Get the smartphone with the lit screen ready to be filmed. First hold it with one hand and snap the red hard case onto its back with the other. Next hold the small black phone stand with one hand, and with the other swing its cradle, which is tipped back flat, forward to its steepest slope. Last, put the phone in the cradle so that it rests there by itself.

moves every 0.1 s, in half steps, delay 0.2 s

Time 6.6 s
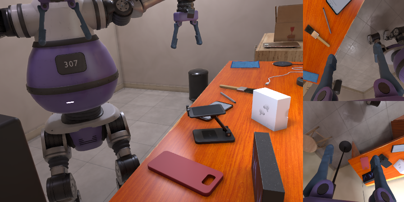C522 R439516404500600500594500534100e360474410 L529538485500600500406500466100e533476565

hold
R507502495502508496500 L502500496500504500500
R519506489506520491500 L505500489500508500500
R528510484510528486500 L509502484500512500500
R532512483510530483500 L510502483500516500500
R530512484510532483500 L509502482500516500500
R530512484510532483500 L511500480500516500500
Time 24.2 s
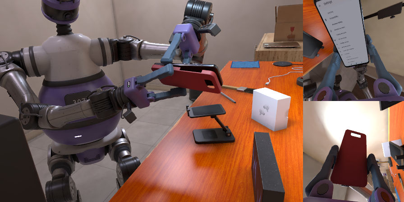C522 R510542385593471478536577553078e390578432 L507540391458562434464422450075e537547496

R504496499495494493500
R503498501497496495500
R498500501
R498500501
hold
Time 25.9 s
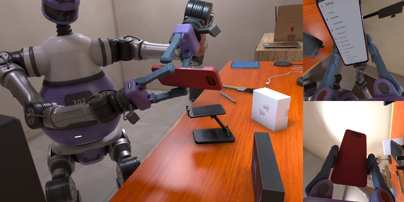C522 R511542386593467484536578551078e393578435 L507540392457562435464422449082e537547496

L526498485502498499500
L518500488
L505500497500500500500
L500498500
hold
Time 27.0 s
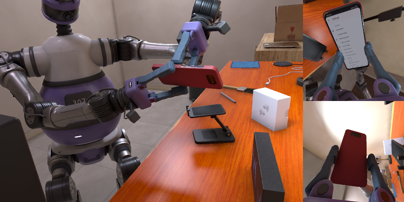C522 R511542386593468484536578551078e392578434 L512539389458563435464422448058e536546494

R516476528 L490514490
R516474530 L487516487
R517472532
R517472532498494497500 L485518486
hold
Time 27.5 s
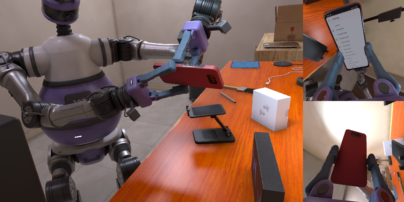C522 R512541386593469482536578551078e391577433 L513538389458563434464422448058e536546494

hold
R514474531
R515472533 L483520485
R520466540 L480524482
R526460548 L479526480
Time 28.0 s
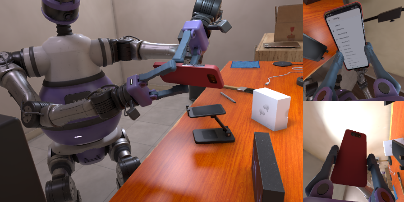C522 R512541386593469481536578551078e391577433 L513538389458563435464422448058e536545494

R529454553 L477530477
R530452555 L476532475
R528454556
hold
hold
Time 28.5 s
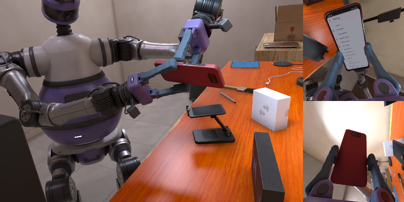C522 R513540386593470479536578551078e391576431 L513538389458563434464422448058e536545494

R517470539 L478528481
R506486523 L482522488
R498500508 L488516493
R492508496 L496508501
R494506495 L499502503
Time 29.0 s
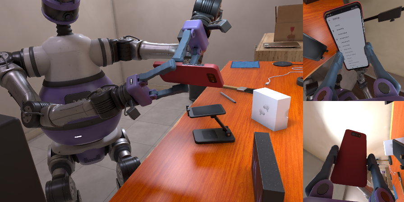C522 R512541387593468483536578551078e391577433 L512538389457563435464422448058e536545494

hold
R498502497
hold
L498500501500500500531
L484500509499498498500
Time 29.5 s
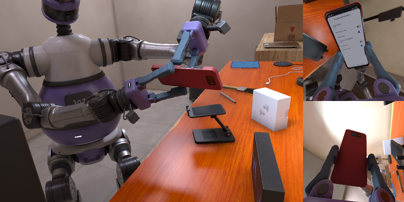C522 R511542386593468484536578552078e392578433 L512539390458563435464422448058e536546494

L471500518e510498522
L464502522499498498500e510500522
L466504518499498498500
L472508505499498498500
L482512495
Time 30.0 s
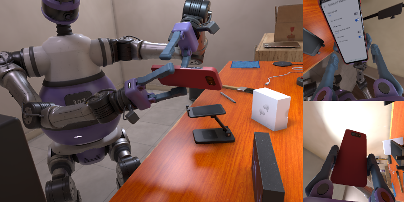C522 R511542386593468484536578552078e392578433 L506539393460563433464422448089e537546497

L489510491
L494508492
hold
hold
hold
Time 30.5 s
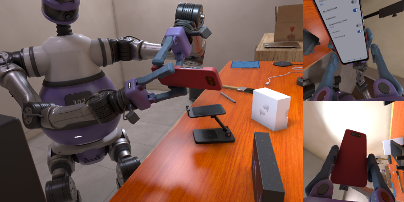C522 R511542386593468484536578552078e392578433 L502542392460563433464422448089e537547497

L500498500500500500483
hold
hold
hold
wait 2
L498500501500500500491
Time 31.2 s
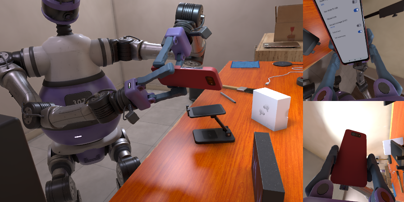C522 R511542386593468484536578552078e391578433 L502542392460563433464422448078e537547497

hold
hold
hold
R501498502500500500514
hold
hold
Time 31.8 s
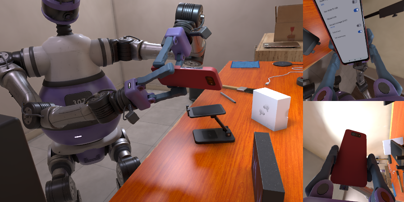C522 R511542386593468485536578552078e391578433 L502542392461563433464422448078e537547497

hold
hold
R499502498
R497506495496500501500 L502494503
R491514487488500503500 L506490508
R489520483480500509500 L511488517501500497500
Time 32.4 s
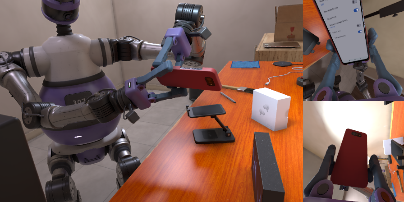C522 R511542386593468485536578552092e392578433 L502542392460563433464422448078e537547497

R487522485470500513500 L516492523507500495500
R488520489466500514500 L519500531510500493500
R489522491466500514500 L521510534512500492500
R490524492467500515500 L524516539513502491500
R487522492465500516500 L528522541517502489500
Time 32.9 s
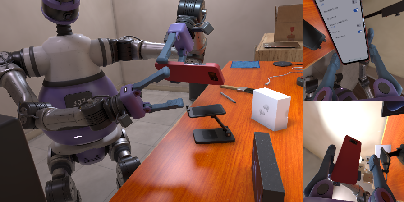C522 R508547382596473491529590533092e389576430 L505540397462567436462426444078e538546500

R487522495464500515500 L527526542517500489500
R487524495466500514500 L527528542517500489500
R489522495466498514500 L527530542517500489500
R488522493466498514500 L528530541517500489500
R488522496467500515500 L527530540517500489500
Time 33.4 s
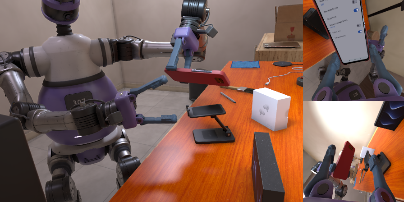C522 R505553380599485498515599501092e385575426 L512547409469579447456439434078e541545506

R488524496467500515500 L527532540517500489500
R488524496466500514500 L525532541518500488500
R487524495466500514500 L525534541519500489500
R485524496466500514500 L523536537518502490500
R488524496466498514500 L524538535517502489500e505498521
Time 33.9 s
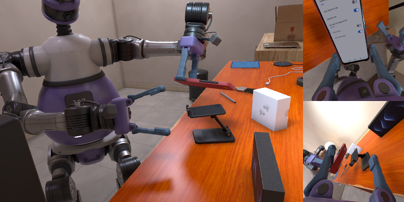C522 R501560379600498502502595468092e380573422 L520556420477589461451455425078e542544512

R488524496467498515500 L524540535517500489500
R488522496467500515500 L521540534517500489500
R487524495466500514500 L519542531517500489500
R488524496466500514500 L518546526517500489500
R488524496467500515500 L516546523517500489500
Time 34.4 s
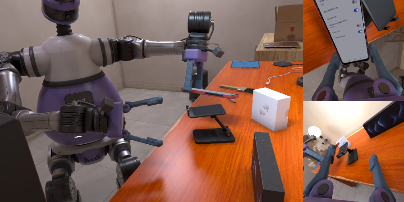C522 R498567378599512501491578439092e375572419 L526567430486596477447473420078e543545516

R488524496467500515500 L512544521515500490500
R488524493466500514500 L510542515513500491500
R489524495466498514500 L507538510513500491500
R489526495464500515500 L505534507512500492500
R492526496466500514500 L502530503510500493500
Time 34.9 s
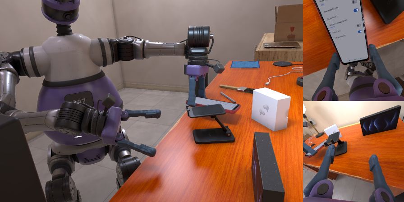C522 R494574376597525494482552417092e370571416 L530580437495600492445491417078e543547517

R493524493467500515500 L501526502505500494500
R495524493467500515500 L501522502502500496500
R503522493466500514500 L501516502
R509520492467500513500 L500512500
R508512494478500510500 L500508500
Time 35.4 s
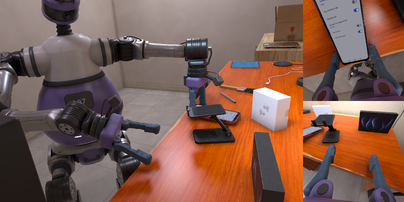C522 R492581375593534485477519404092e367569414 L531589438500600501445501417078e543549515

R504504499491500504500
R502502499498500501500
L498502501
hold
L500498500500500500500
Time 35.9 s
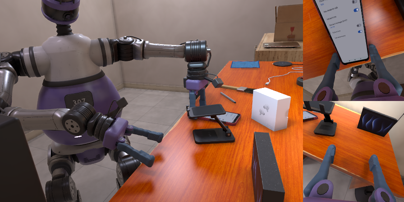C522 R494584374590537478477500403092e369567414 L531590438501600499445500417078e543550516

hold
hold
hold
L500500500500500500513
hold
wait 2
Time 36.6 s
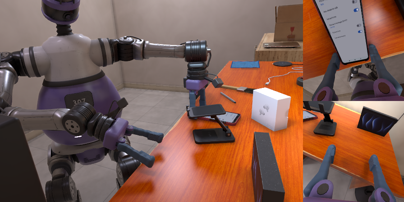C522 R494584373590537479477500403092e369567414 L531590438501600499445500417078e543550516

hold
L500484500503498501500
L499462498503496501500
L499440488501488497500
L499428474497480492500e493472461
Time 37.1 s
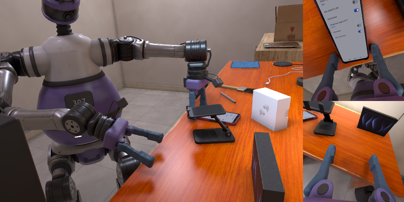C522 R494584373590537479477500403092e369567414 L531589438501600500445501416091e543550515

L498426458496476491500e490454454
Re500496500 L496428445496476491500e484436445
L496436435498474489500e477434441
L496444427498474489500e467440430
L496454420495474489500e459446426
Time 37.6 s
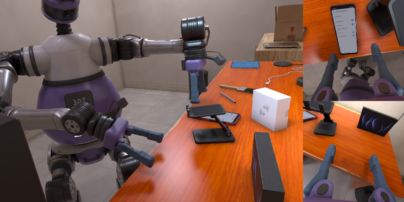C522 R494584374590537479477500403092e369567414 L530570429507600499461502408091e540539505

L496468416495476489500
L495486419495478489500
L496504427496480491500
L499514442495484493500
L501522458497486495500
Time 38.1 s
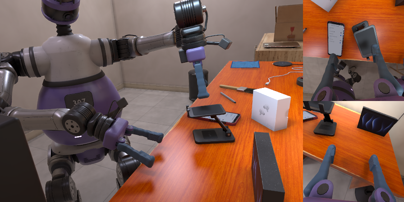C522 R494584373590537478477500403092e369567414 L530559407518598499485502401091e529527484

L503520476498492497500
L500510490
L499502498499500498500
hold
hold
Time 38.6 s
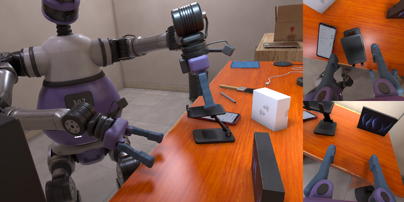C522 R494584373590537478477500403092e369567414 L530563397522598499496500400091e522527475

L503514501
L504530499
L507538500
L507536500
L507528500
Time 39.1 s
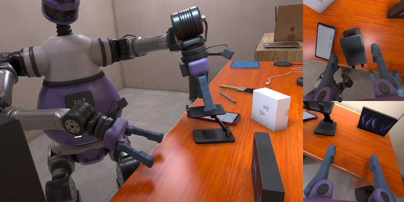C522 R494584373590537479477500403092e369567414 L530566397522598499496500400091e523529476

L504524499
L503514501
hold
L500500500
hold
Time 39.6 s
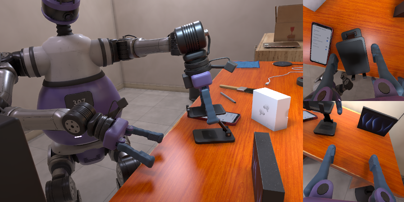C522 R494584373590537479477500403092e369567414 L532573397522598499496500400091e524533476

R500500500500500500460 L500500500500500500467
R500500500500500500460 L500500500
R500500500500500500460
R500500500500500500475
hold
hold
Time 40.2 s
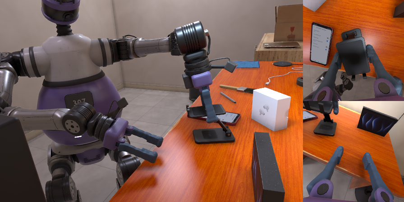C522 R494584373590537479477500403049e369567414 L532573397522598499496500400064e524533476

L500500500500500500492
L496496498500510500500e501490502
L492490496500524500500
L487486492500534500500
L485488489500538500500
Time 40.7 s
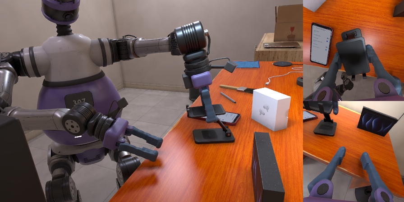C522 R494584373590537479477500403043e369567414 L531573397522598499493500400063e524532477

L482492488500538500500
L482494488500536500500
L482496488500536500500
L480496489500538500500
L480496489500538500500
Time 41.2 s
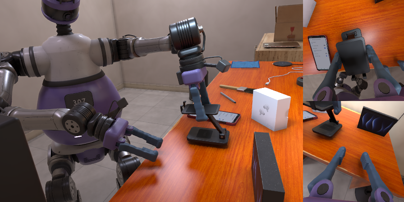C522 R494584373590537479477500403043e369567414 L527571394520598491459500409063e524532477

L482498488500538500500
L481498486498538501500e500496500
L479498487498536501500
L480498489500536500500
L480500489500538500500
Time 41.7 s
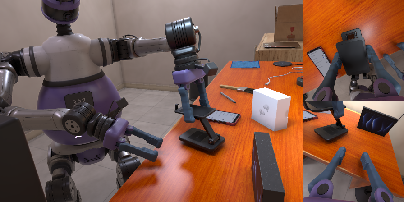C522 R494584373590537479477500403043e369567414 L522570390515598485429500430063e524532477

L482500488500538500500
L480500489500538500500
L480500489499536498500
L482500488499536498500
L480500489500538500500
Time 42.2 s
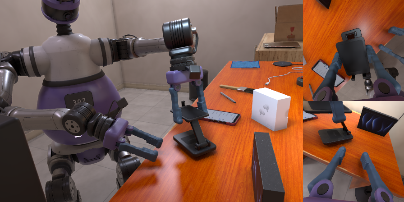C522 R494584373590537479477500403043e369567414 L517570387509598480408500460063e523533476

L480502489500538500500
L482504491500536500500e494498495
L483504490500536500500
L486506490500536500500
L487512495500534500500
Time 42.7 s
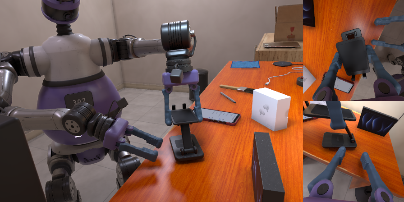C522 R494584373590537479477500403043e369567414 L511571384501598478400500495063e522533474

L491510497498524501500
hold
hold
L500500500500500500527
hold
